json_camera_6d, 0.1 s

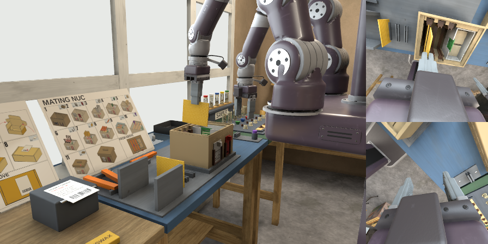R 258 -33 1188, 1 98 21, -47 -18 87, 70. L 46 -75 991, -5 97 25, 53 -19 83, 2. Base. Camera 379, -1 -98 -21
{"right": {"position": [0.258, -0.033, 1.188], "rotation": [-0.884, 0.108, -0.454, -0.466, -0.182, 0.866], "gripper": 0.070}, "left": {"position": [0.046, -0.075, 0.991], "rotation": [-0.845, -0.173, 0.506, 0.532, -0.186, 0.826], "gripper": 0.002}, "base": [0.000, 0.000, 0.000]}

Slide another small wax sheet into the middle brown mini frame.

{"right": {"position": [0.258, -0.033, 1.188], "rotation": [-0.885, 0.108, -0.454, -0.466, -0.182, 0.866], "gripper": 0.070}, "left": {"position": [0.059, -0.071, 1.017], "rotation": [-0.845, -0.182, 0.503, 0.532, -0.192, 0.824], "gripper": 0.000}, "base": [0.000, 0.000, -0.001]}
